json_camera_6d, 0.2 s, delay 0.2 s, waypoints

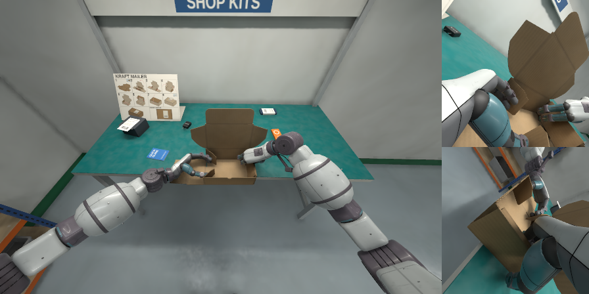R 153 77 776, 1 30 95, -100 4 0, 32, tips 21 32 153, 30 85 155, 6 84 155. L -70 98 737, 97 23 13, -9 75 -66, 66, tips 21 -14 153, 30 -101 154, 6 -101 154. Base. Head 0 48. Camera 1455, 0 -67 -74
{"right": {"position": [0.153, 0.077, 0.776], "rotation": [0.039, 0.952, -0.302, -0.999, 0.041, 0.001], "gripper": 0.032, "thumb": [0.021, 0.032, 0.153], "index": [0.030, 0.085, 0.155], "middle": [0.006, 0.084, 0.155]}, "left": {"position": [-0.070, 0.098, 0.737], "rotation": [0.246, -0.624, -0.742, -0.090, 0.747, -0.658], "gripper": 0.066, "thumb": [0.021, -0.014, 0.153], "index": [0.030, -0.101, 0.154], "middle": [0.006, -0.101, 0.154]}, "base": [0.000, 0.000, 0.000], "head": [0.000, 0.836]}

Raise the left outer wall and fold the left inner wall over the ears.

{"right": {"position": [0.152, 0.080, 0.779], "rotation": [0.037, 0.950, -0.310, -0.999, 0.041, 0.007], "gripper": 0.036, "thumb": [0.021, 0.032, 0.153], "index": [0.031, 0.092, 0.156], "middle": [0.006, 0.084, 0.155]}, "left": {"position": [-0.038, 0.098, 0.737], "rotation": [0.246, -0.624, -0.742, -0.087, 0.748, -0.658], "gripper": 0.067, "thumb": [0.021, -0.015, 0.153], "index": [0.030, -0.101, 0.154], "middle": [0.006, -0.101, 0.154]}, "base": [0.000, 0.000, -0.001], "head": [0.000, 0.834]}
